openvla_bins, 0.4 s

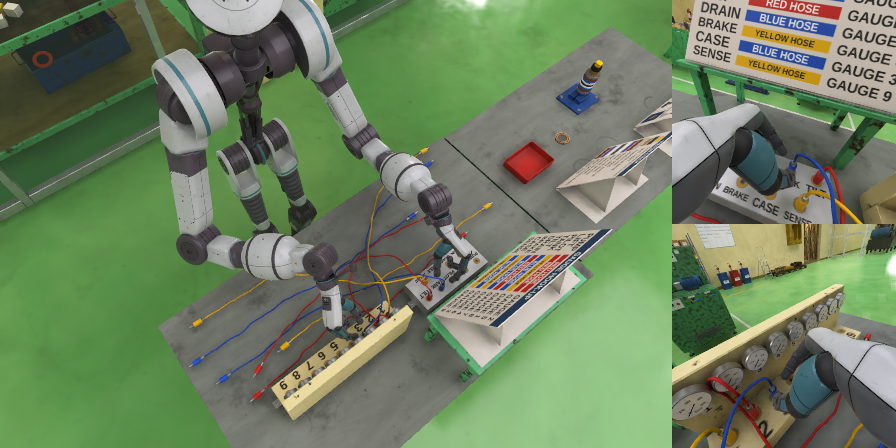R 61 317 1512, 59 52 62, -34 85 -40, 13, tips 22 34 153, 23 82 155, 9 54 93. L 353 164 1592, -26 88 40, -93 -34 14, 14, tips 21 -34 153, 23 -82 155, 9 -54 93. Base. Camera 1580, 0 -48 -88

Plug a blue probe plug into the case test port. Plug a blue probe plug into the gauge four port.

107 109 113 125 113 128 29 128 128 128 128 128 128 128 128 128 120 97 120 139 136 127 29 128 128 128 128 128 128 128 128 128 128 128 128
